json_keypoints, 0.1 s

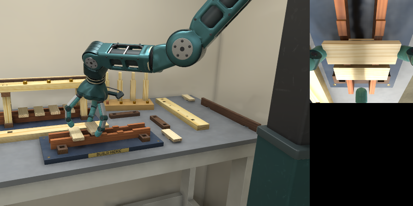R 400 420 75, -4 26 -97, -94 33 12, 93, tips 0 -62 152, 54 31 152, -35 20 151. Base. Camera -519 445 425, 92 -26 -28, -26 -97 5
{"arm": {"points": [404.5, 389.4, 190.8, 452.7, 402.0, 68.0, 347.2, 438.7, 82.0], "thumb": [0.0, -61.8, 152.1], "index": [53.6, 31.0, 152.1], "middle": [-34.7, 20.0, 151.2]}, "base": [0.0, 0.0, 0.000]}

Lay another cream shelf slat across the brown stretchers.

{"arm": {"points": [404.5, 389.5, 187.7, 445.8, 404.6, 65.8, 354.1, 436.4, 77.9], "thumb": [-1.0, -50.7, 152.1], "index": [42.6, 16.9, 152.1], "middle": [-34.8, 19.7, 151.3]}, "base": [0.1, 0.0, 0.000]}
